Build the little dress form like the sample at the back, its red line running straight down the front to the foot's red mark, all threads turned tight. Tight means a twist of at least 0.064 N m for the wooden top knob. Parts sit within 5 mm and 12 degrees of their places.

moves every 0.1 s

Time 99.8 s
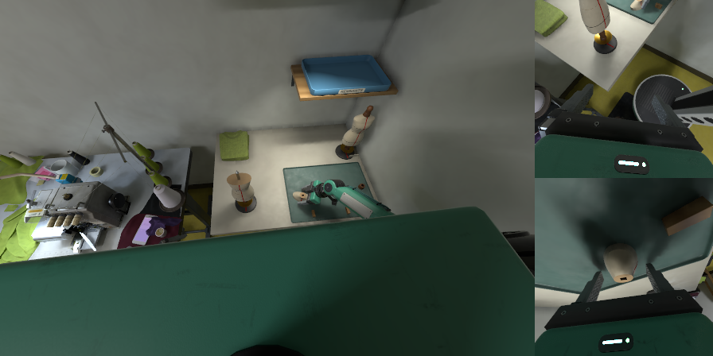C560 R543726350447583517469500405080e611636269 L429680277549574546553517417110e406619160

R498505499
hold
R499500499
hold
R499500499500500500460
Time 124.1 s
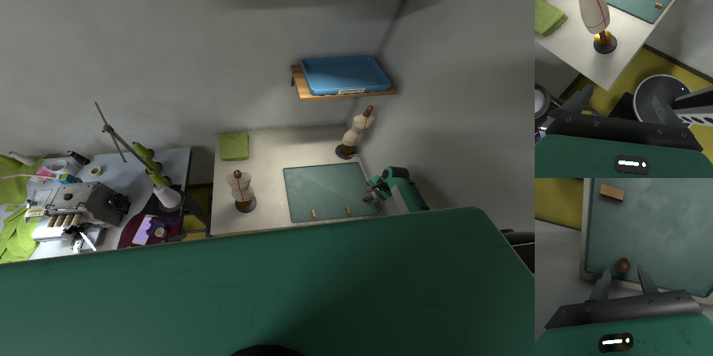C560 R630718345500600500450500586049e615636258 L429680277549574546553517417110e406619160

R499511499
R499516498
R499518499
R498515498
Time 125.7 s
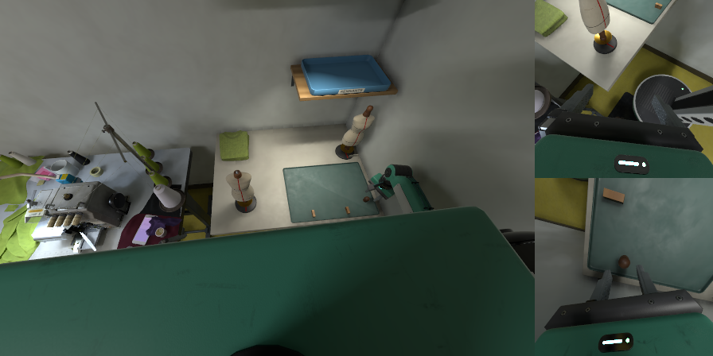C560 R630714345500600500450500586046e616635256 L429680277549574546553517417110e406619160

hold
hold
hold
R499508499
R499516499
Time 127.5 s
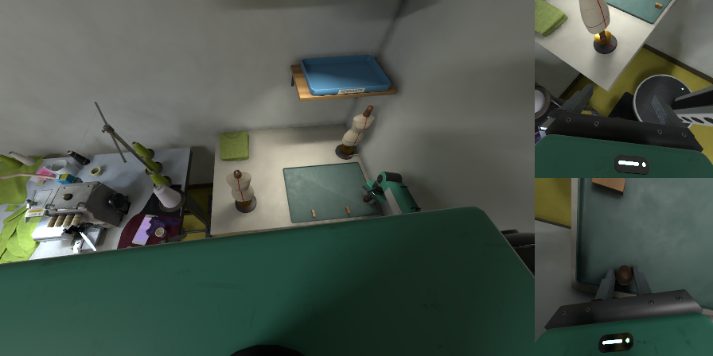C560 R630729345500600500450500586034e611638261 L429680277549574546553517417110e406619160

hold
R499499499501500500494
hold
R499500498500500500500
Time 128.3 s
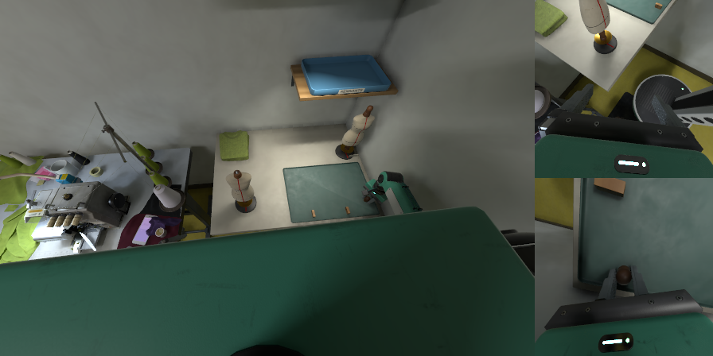C560 R630726345500600500450500586027e613637260 L429680277549574546553517417110e406619160

R498466499
R490459498500494500500
R479454498500485500500
R468458498500474500500
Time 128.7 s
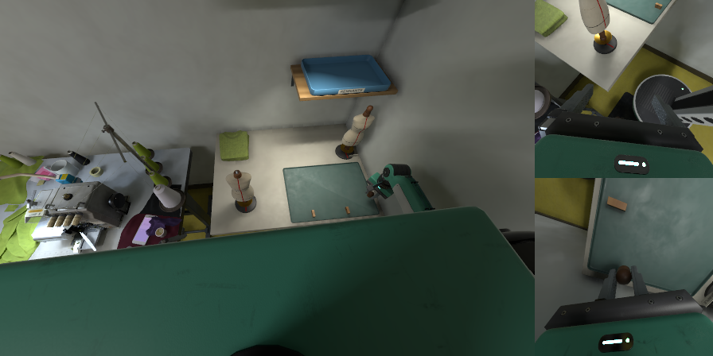C560 R627711345500600501444500583027e619634254 L429680277549574546553517417110e406619160

R459466498499462500500
R454474499499454500500
R453478499499452500500
R454479499500452500500
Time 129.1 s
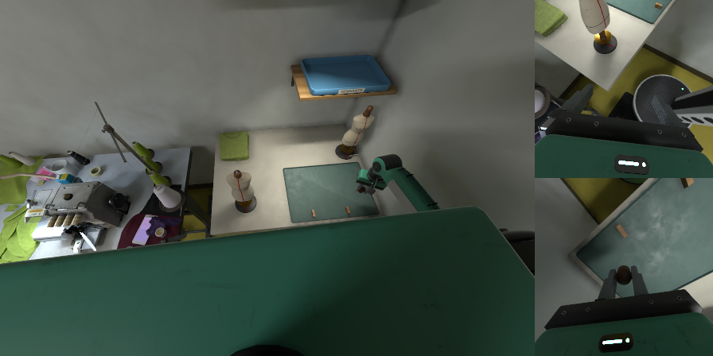C560 R607696344501600500404501529027e625628255 L429680277549574546553517417110e406619160

R454478499500451501500
R454479499499452501500
R454479499500452500500
R455480499500453500500
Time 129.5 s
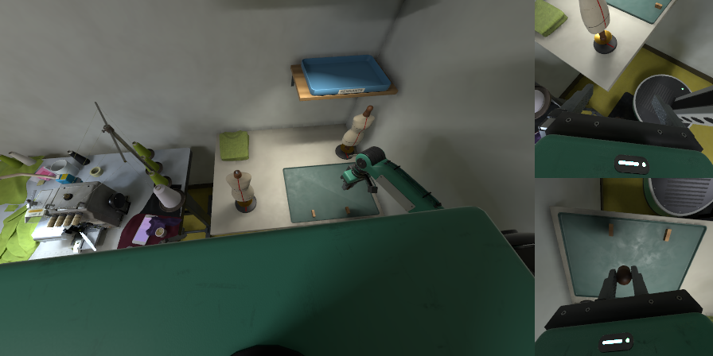C560 R587686344500600500410500457027e629623263 L429680277549574546553517417110e406619160

R454479498499452501500
R454479498499452501500
R455479499500453500500
R455479499500452500500
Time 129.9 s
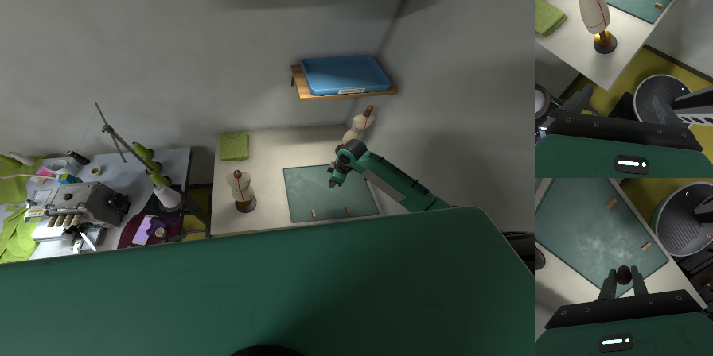C560 R567677344500600500463500407027e627621276 L429680277549574546553517417110e406619160

R455479498500452501500
R455479498500453501500
R454479498500453500500
R454479498500452500500
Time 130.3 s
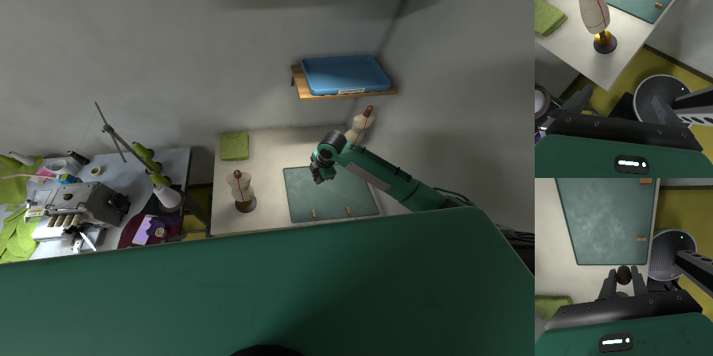C560 R547667343500600500535500406027e620620290 L429680277549574546553517417110e406619160

R455479499499453500500e483496528
R454479499499452500500
R455480498500452501500
R455479498500452501500
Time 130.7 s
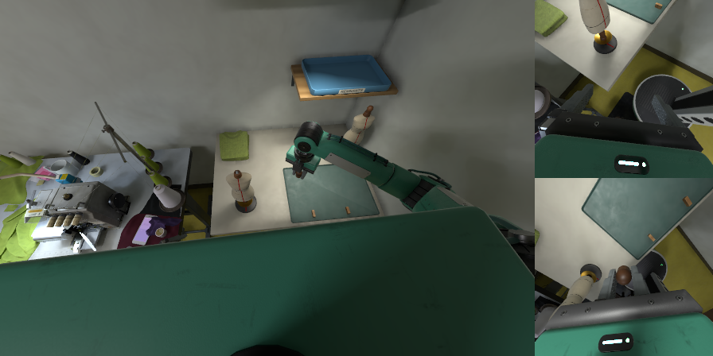C560 R528658343500600499589500455027e608618305 L429680276549574546553517417110e407619160

R455479498500453500500e481477536
R455479498499453500500e480474536
R455479499499453501500e478473533
R454480499500453501500e477469533
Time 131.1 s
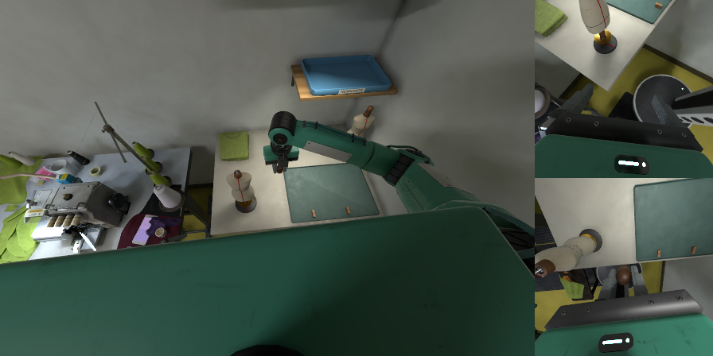C560 R508648343500600499597500526027e594609323 L430680276549574546553517417110e407619160

R453480498500452501500
R451482498500456501500e469470527
R446486498500464501500e464471524
R448492498500475500500
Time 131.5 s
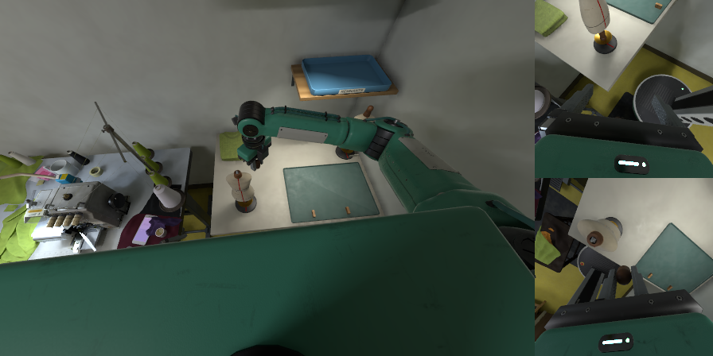C560 R486640342500600499560501580027e575595336 L430680276549574546553517417110e407619160

R455498498500487500500
R466501499500495501500
R476501499
R487501499
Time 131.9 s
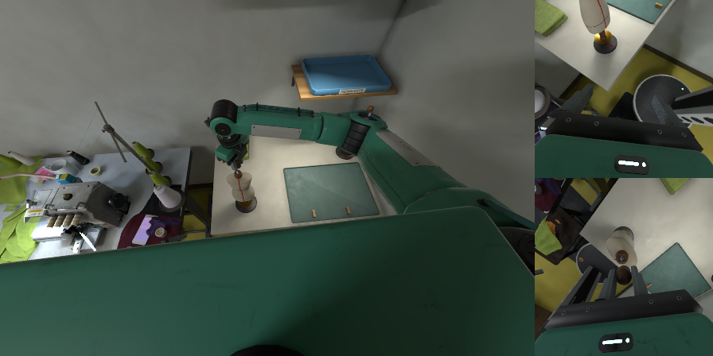C560 R471640342499600499550502587027e561594338 L430680276549574546553517417110e408619160

hold
hold
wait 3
R498501499
hold
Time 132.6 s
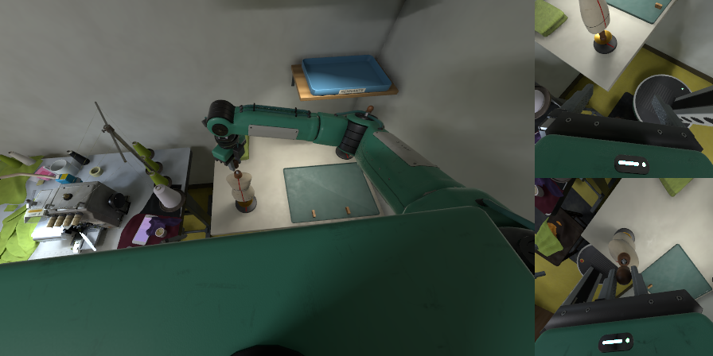C560 R470640342499600499550502587027e560594338 L430680276549574546553517417110e407619160

hold
R499501498
hold
R499501499
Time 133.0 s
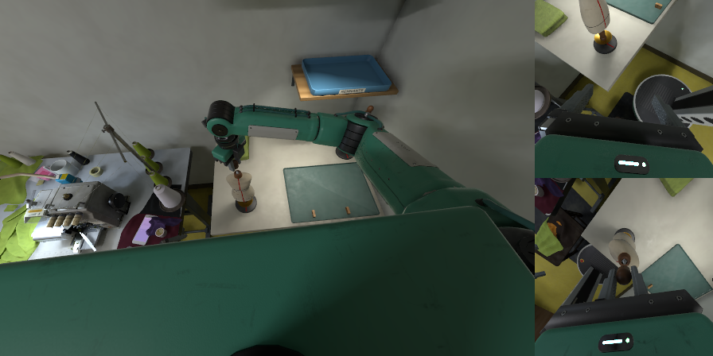C560 R470640342499600499550502587027e559594338 L430680276549574546553517417110e407619160

R499503499
R499505499
R499506499
R499506499
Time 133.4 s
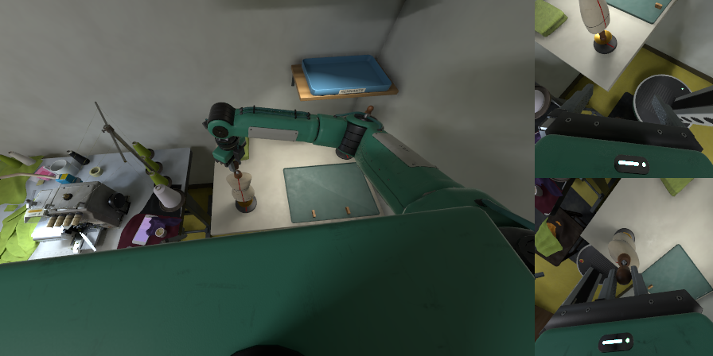C560 R470642342499600499550502587027e560595338 L430680276549574546553517417110e407619160

R499507499501500499500
R499507499
R499506498
R499506498
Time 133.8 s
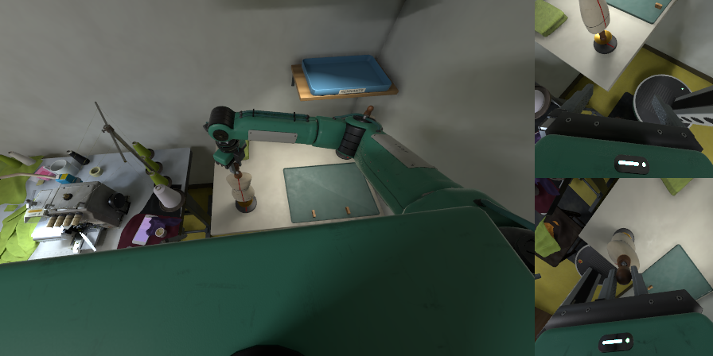C560 R470644342500600500550500587027e559595337 L430680276549574546553517417110e407619160

R500506499
R500506499
R499506499
R498506499
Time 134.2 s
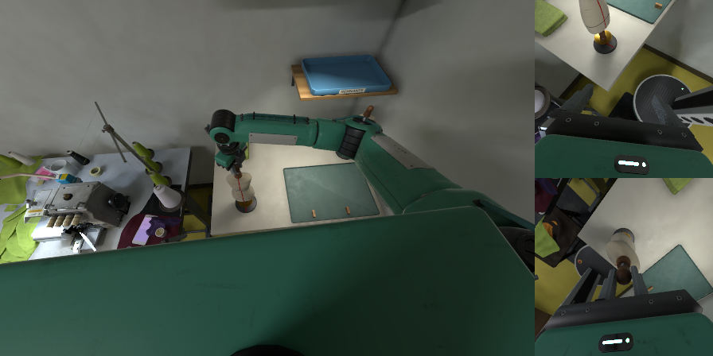C560 R470647342500600500550500587027e560597337 L430680276549574546553517417110e407619160

R498506499
R499506499
R499506499
R499505499
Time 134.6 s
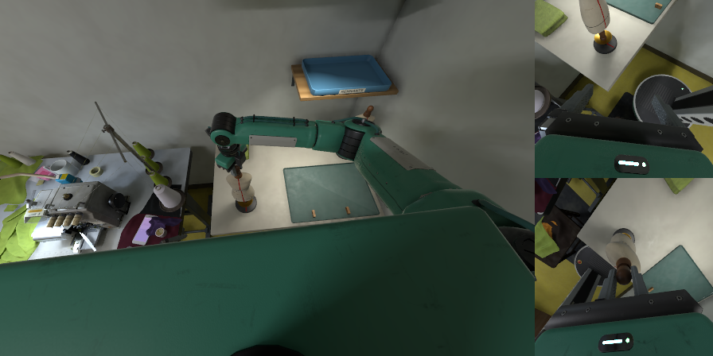C560 R470649342500600500550500587027e560598336 L430680276549574546553517417110e407619160

R499505499
R499504499
R499503499
R499504499
R499501499
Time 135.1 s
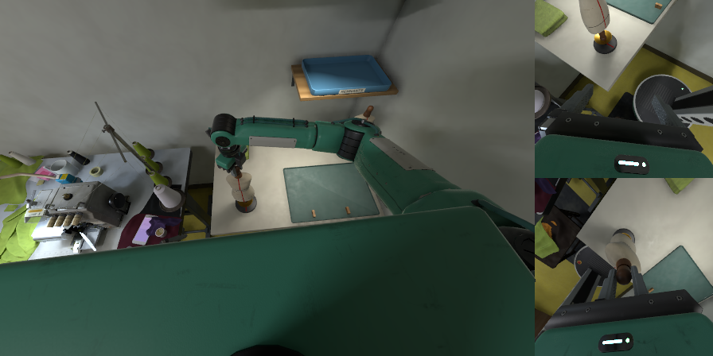C560 R470650342500600500550500587027e560598336 L430680276549574546553517417110e407619160

hold
hold
hold
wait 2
R499501499501522500500
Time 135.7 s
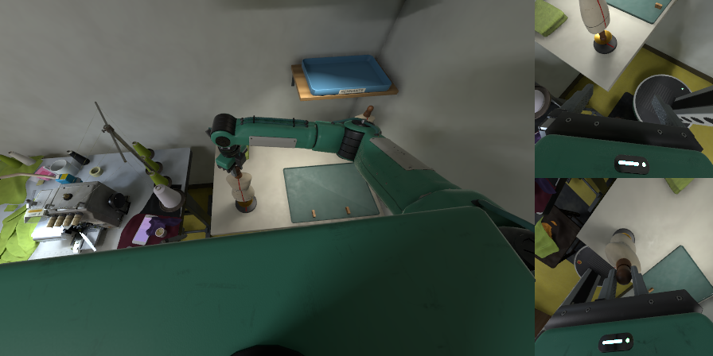C560 R470650342500600500550500587027e560598336 L430680276549574546553517417110e407619160

R499501499501545500500
R499501499500553500500
R499501499500552500500
R498501499501552500500
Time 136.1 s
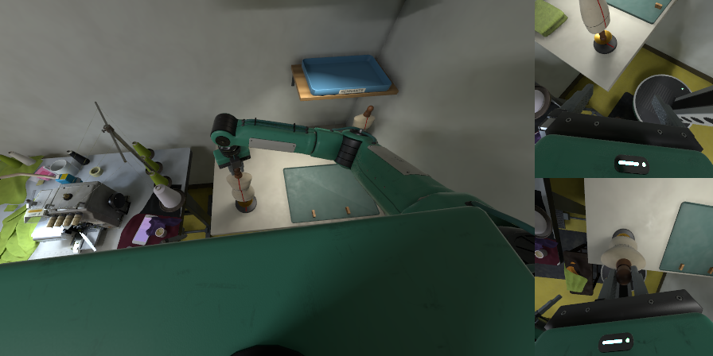C560 R470650342500600499595501530027e559605333 L430680276549574546553517417110e407619160

R498501498501552500500
R499501498501552500500e506510494
R499501499500553500500e507507495
R499501500500552500500e508502498
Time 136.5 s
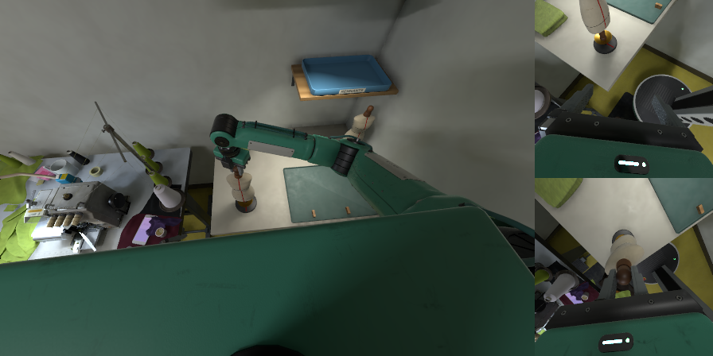C560 R470650342500600500592500461027e558610329 L430679276549574546553517417110e407619160

R499501499501552500500e508501499 L499501499
R499501499501552500500e509500500
R498501499500552500500e510499501
R499501500500553500500e509501500
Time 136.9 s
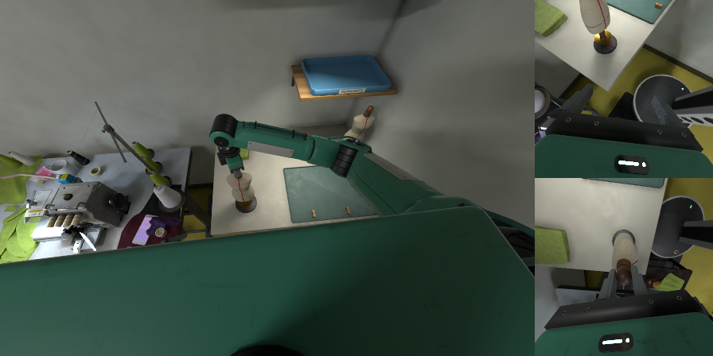C560 R470650342500600499527499404027e558610330 L430680276549574546553517417110e407619160

R499501499501553500500e510500500
R499501499501552500500e509503498
R499501499501552500500e510501499
R499501499501553500500e509502499
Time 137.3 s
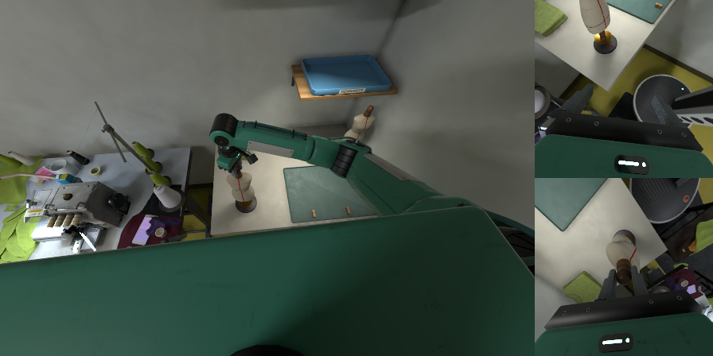C560 R470650342500600499449499414027e558610329 L430679276549574546553517417110e407619160

R499501499501553500500e509501499
R499501499501553500500e509499501
R499501499501553500500e509501499
R499501499501553500500e509499500
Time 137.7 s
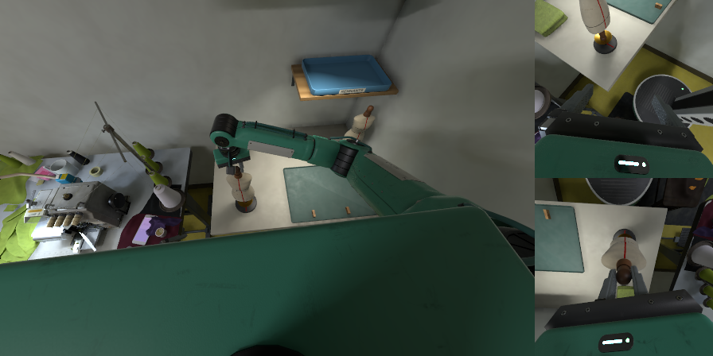C560 R470650342500600500405500468027e558610329 L430679276549574546553517417110e407619160

R499501499501552500500e508502498
R499501499500553500500e508502499
R499501499500553500500e508502499
R499501499500552500500e509501500
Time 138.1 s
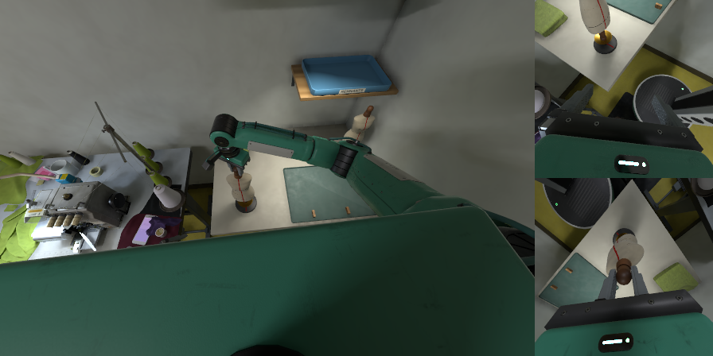C560 R470650342500600500417500555027e558611329 L430680276549574546553517417110e407619160

R499501499501548500500
R499501499501530500500
hold
R498501499500501500500
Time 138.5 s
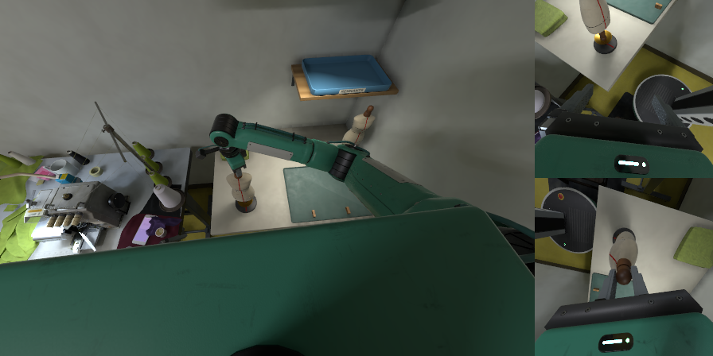C560 R470650342500600500450500587027e557613327 L430679276549574546553517417110e407619160

hold
hold
R499501499500500500511
hold
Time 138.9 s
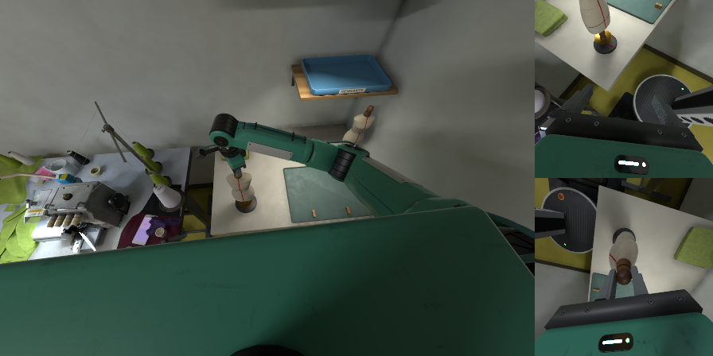C560 R470650342500600500450500587029e557613327 L430679276549574546553517417110e407619160

hold
hold
R499500499500496500500e511496502
R499500499500476500500e513489507
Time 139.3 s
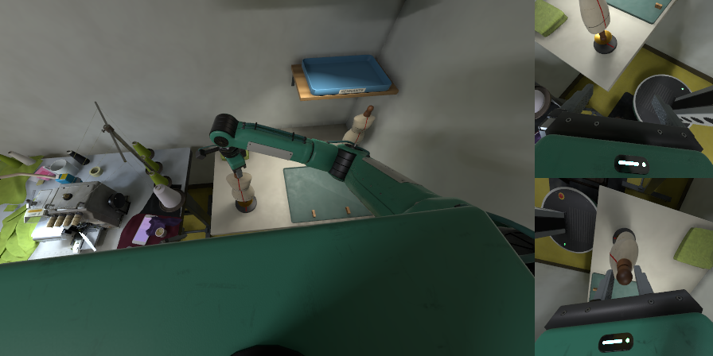C560 R470650342500600500448500586038e557612328 L430679276549574546553517417110e407619160

R499500499500455500500
R499501499500445500500
R499501499500444500500e514479513
R499501499499443499500
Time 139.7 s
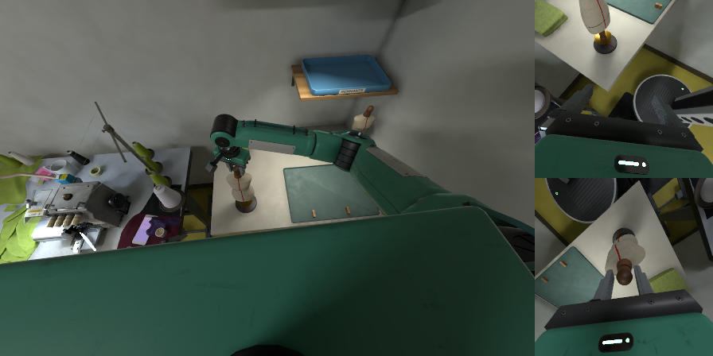C560 R470650342500600500403500525038e559604333 L430679276549574546553517417110e407619160

R499500499499443499500
R498500499499443500500
R499501499500444500500e511481509
R499501499500444500500
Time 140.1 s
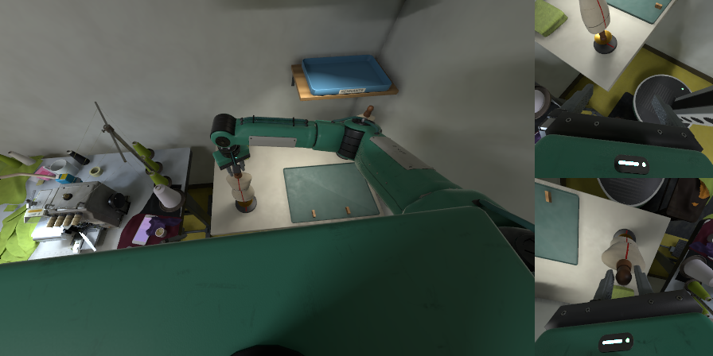C560 R470650342500600500419500442038e560596337 L430679276549574546553517417110e407619160

R499500499499444499500
R499500499500443499500
R499500499500443500500e509483506
R499501499499444500500
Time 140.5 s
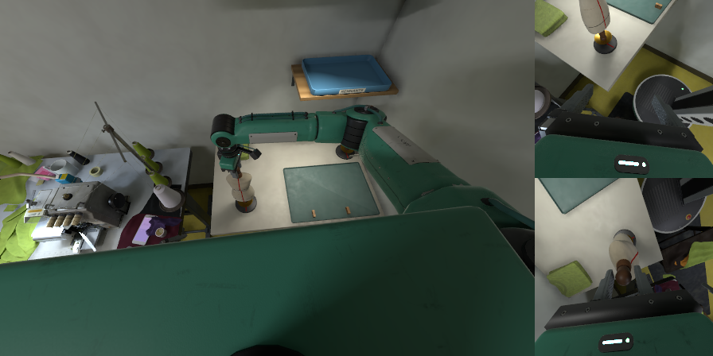C560 R470650342500600500492500400038e560589340 L430679276549574546553517417110e407619160

R499501499499443499500
R499501499500443499500
R498500499500443500500e508484505
R499500498499443500500
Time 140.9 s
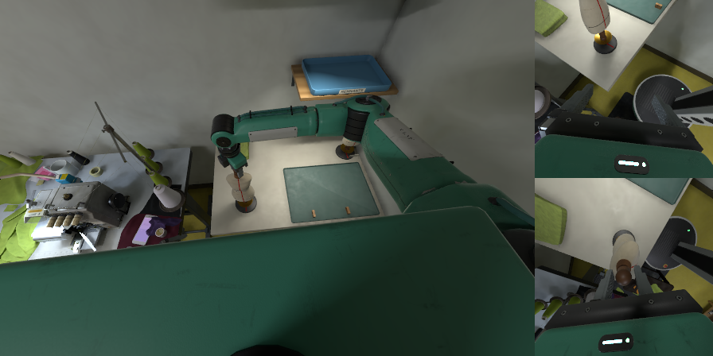C560 R470650342500600500571500430038e559582342 L430679276549574546553517417110e407619160

R499500499500443500500
R499501499500442500500
R499500499500443499500e507486503
R499501499500444499500
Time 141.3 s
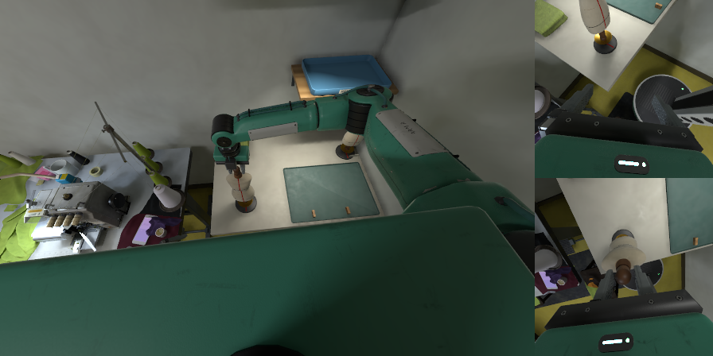C560 R470650342500600500600500510038e558577344 L430680276549574546553517417110e407619160

R498500499499443500500
R499501499499443500500
R499500499500447500500e507487503
R499500499500467500500
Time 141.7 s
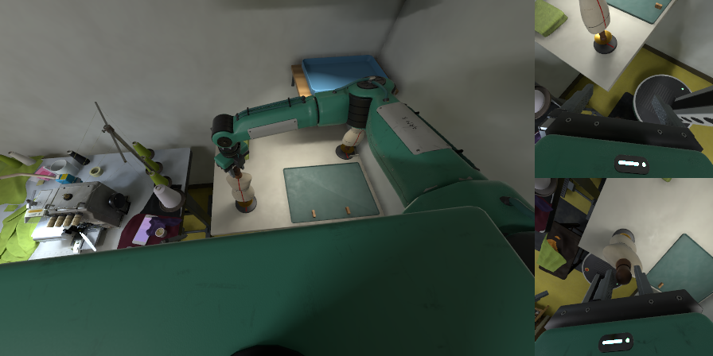C560 R470650342500600500559500581038e557572345 L430679276549574546553517417110e407619160

hold
R499501499
hold
hold
hold
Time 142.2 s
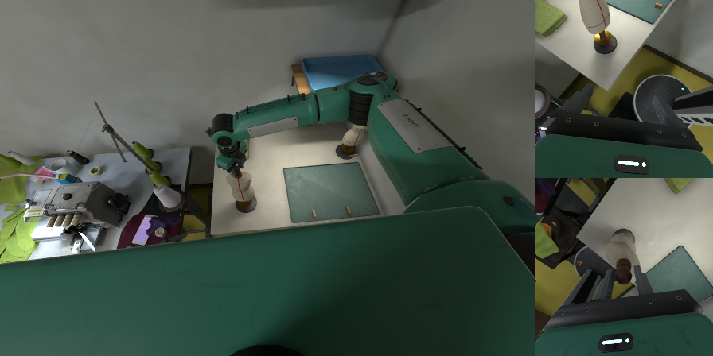C560 R470650342500600500550500586038e557571345 L430679276549574546553517417110e407619160

R498501499500500499494
hold
R499500499500500500494
hold
